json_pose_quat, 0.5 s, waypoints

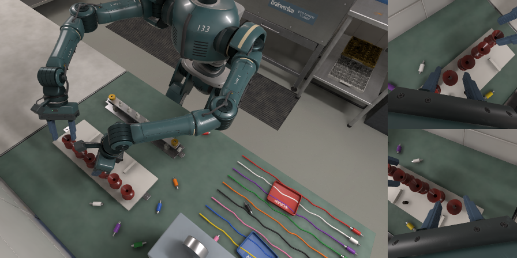R 673 -101 110, 38 33 -87, 65 -76 0, 50. L 670 70 109, 31 -39 -87, -78 -62 0, 50. Base. Camera 780 478 834, -49 -29 -82, -61 78 9
{"right": {"position": [0.673, -0.101, 0.110], "rotation": [0.091, -0.905, -0.337, -0.242], "gripper": 0.050}, "left": {"position": [0.670, 0.070, 0.109], "rotation": [0.113, 0.871, -0.418, 0.231], "gripper": 0.050}, "base": [0.000, 0.000, 0.000]}

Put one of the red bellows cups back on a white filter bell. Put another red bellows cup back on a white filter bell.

{"right": {"position": [0.673, -0.102, 0.066], "rotation": [0.090, -0.906, -0.336, -0.242]}, "left": {"position": [0.669, 0.070, 0.065], "rotation": [0.114, 0.871, -0.416, 0.235]}}
